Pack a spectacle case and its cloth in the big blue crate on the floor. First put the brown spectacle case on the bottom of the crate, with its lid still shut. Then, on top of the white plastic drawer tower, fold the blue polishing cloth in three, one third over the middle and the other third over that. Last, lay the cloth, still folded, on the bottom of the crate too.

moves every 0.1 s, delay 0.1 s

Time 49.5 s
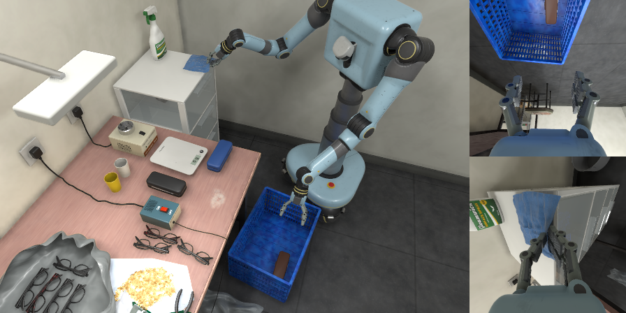C548 R464731622439576522571565474002e560724646 L565832448480588457591501459088e633734503

R492493503494500483500
R491492504494500483500
R490492504494500483500
R490492503494500483500
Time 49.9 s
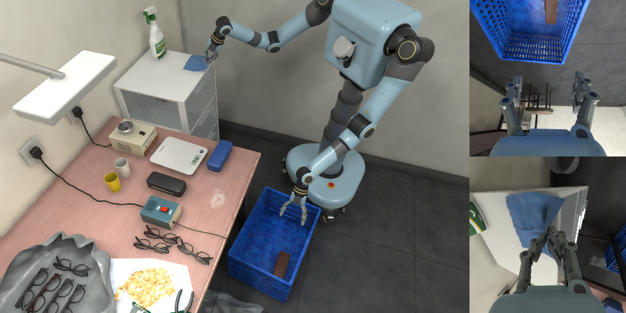C548 R461728623461591514586542469002e547714644 L565832448480588457591500459088e633734503

R490495503494500483500
R489499504494500483500
R489503505494501483500
R489505504494501484500
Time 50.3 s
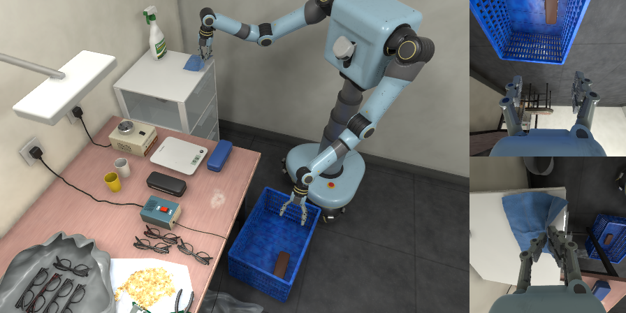C548 R456726624486599505593515467002e536701638 L565832448480588457591501459088e633734503

R490505503495500486500
R493504502496500490500
R497502502499500495500
hold
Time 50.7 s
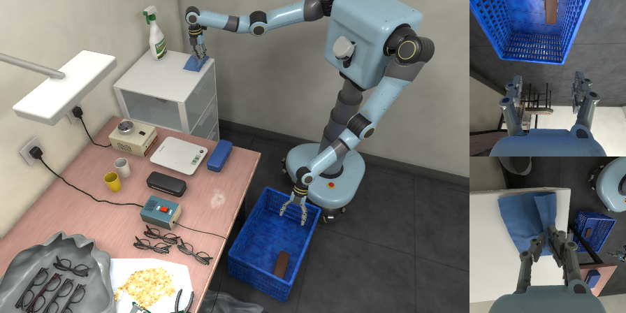C548 R452728626508600496594491466002e527682631 L565832448480588457591500459088e633734503

hold
R500500500500500500500
hold
hold
